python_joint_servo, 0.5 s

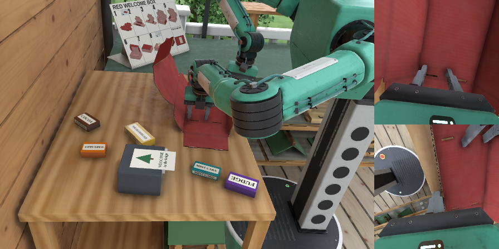R joints 107 16 -122 136 74 -63 35, 341 -49 62, 13 1 -99, 99 -5 13, 0. L joints 80 36 -100 114 79 -65 -13, 481 60 17, -1 -26 -97, -100 3 0, 50. Torso joints 634. Base. Camera 571 1011 605, -5 -83 -55, -100 0 8
right.servo_j([1.862, 0.276, -2.127, 2.377, 1.288, -1.095, 0.609])
right.gripper.move(0.000)
left.servo_j([1.392, 0.623, -1.740, 1.982, 1.381, -1.126, -0.227])
left.gripper.move(0.050)
torso.move(0.634)
base.move(0.000, 0.000, 0.000)

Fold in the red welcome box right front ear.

right.servo_j([1.754, 0.572, -2.141, 2.483, 1.241, -0.959, 0.867])
left.servo_j([1.376, 0.620, -1.753, 1.973, 1.360, -1.113, -0.236])
